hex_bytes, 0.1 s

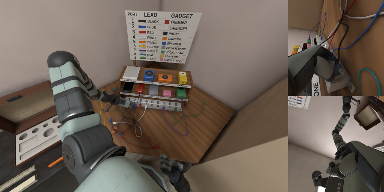R 110 452 62, 7 -99 10, -88 -1 48, 14, tips 15 21 91, 14 58 92, 6 36 62, -9 34 55. L -120 630 436, 13 89 43, -97 2 25, 2, tips 14 -28 91, 15 -47 92, 5 -36 61, -8 -34 55. Base. Head 40 49. Camera 1463, 0 76 65, 100 0 0

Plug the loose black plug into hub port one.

800800800800800800D378008008008008008008008008008008008007EB7FC818800800800FFF8008008008008008008018007F3800800800800800800800800
